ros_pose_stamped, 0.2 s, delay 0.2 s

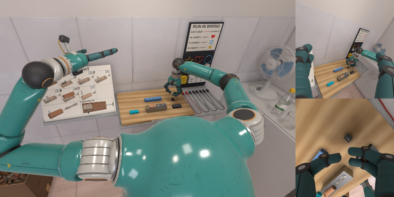R 604 -217 84, 8 0 -100, -71 -70 -6, 12, tips 0 -15 130, 12 14 131, -12 14 131. L 390 220 486, 76 -65 -7, -61 -74 29, 126, tips 0 75 145, 12 -74 147, -12 -74 147. Base. Camera -226 194 731, 76 -22 -61, -24 -97 5
right_pose: {position: {x: 0.6042, y: -0.2174, z: 0.0843}, orientation: {x: -0.921, y: 0.386, z: -0.039, w: 0.017}}
right_gripper: {position: 0.0118}
right_thumb: {thumb_x: 0.0000, thumb_y: -0.0149, thumb_z: 0.1297}
right_index: {index_x: 0.0115, index_y: 0.0137, index_z: 0.1309}
right_middle: {middle_x: -0.0115, middle_y: 0.0144, middle_z: 0.1305}
left_pose: {position: {x: 0.3902, y: 0.2204, z: 0.4856}, orientation: {x: 0.717, y: -0.149, z: 0.597, w: 0.329}}
left_gripper: {position: 0.1261}
left_thumb: {thumb_x: 0.0000, thumb_y: 0.0752, thumb_z: 0.1454}
left_index: {index_x: 0.0115, index_y: -0.0741, index_z: 0.1465}
left_middle: {middle_x: -0.0115, middle_y: -0.0741, middle_z: 0.1465}
base: {forward: 0.0000, left: 0.0000, turn_left: 0.000}

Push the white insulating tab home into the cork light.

right_pose: {position: {x: 0.6108, y: -0.2323, z: 0.0636}, orientation: {x: -0.870, y: 0.494, z: -0.003, w: 0.002}}
right_gripper: {position: 0.0123}
right_thumb: {thumb_x: 0.0000, thumb_y: -0.0148, thumb_z: 0.1297}
right_index: {index_x: 0.0115, index_y: 0.0136, index_z: 0.1310}
right_middle: {middle_x: -0.0115, middle_y: 0.0142, middle_z: 0.1308}
left_pose: {position: {x: 0.3903, y: 0.2206, z: 0.4855}, orientation: {x: 0.717, y: -0.149, z: 0.597, w: 0.329}}
base: {forward: -0.0001, left: 0.0001, turn_left: 0.000}
